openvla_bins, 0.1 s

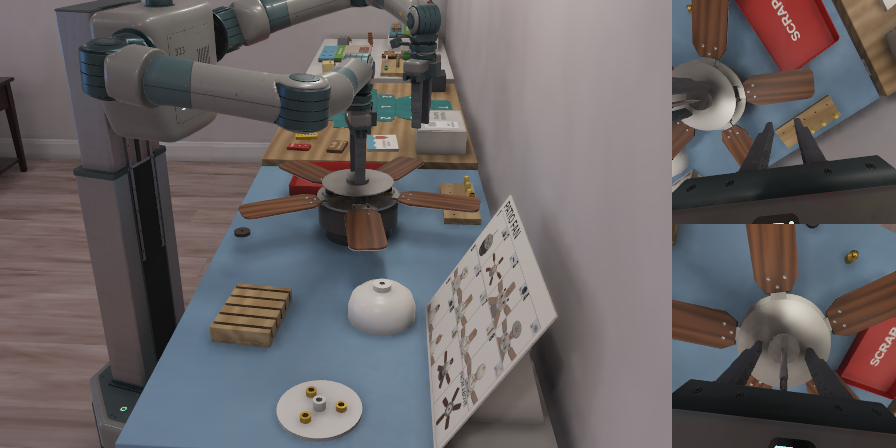R 54 -128 1682, 2 90 43, -11 -42 90, 80. L 222 -270 1771, 2 91 42, 53 -37 76, 38. Base. Camera 771, -1 -90 -43

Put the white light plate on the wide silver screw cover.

128 115 122 128 128 128 159 145 138 137 124 132 124 77 128 128 128
